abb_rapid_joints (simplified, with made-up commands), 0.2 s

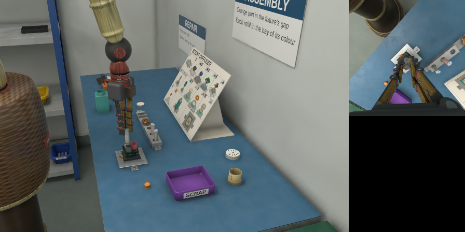R joints -8 16 44 106 -1 14 40, 448 62 120, 1 0 -100, 51 86 0, 18. Torso joints 366. Base. Camera 505 -951 670, 10 89 -45, 99 -11 1
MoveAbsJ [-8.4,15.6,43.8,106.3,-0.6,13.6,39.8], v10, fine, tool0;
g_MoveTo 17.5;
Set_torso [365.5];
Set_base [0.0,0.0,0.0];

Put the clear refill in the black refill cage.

MoveAbsJ [-8.3,16.3,44.2,105.9,-0.7,12.9,39.8], v40, fine, tool0;
g_MoveTo 12.9;
Set_base [0.2,0.0,0.0];
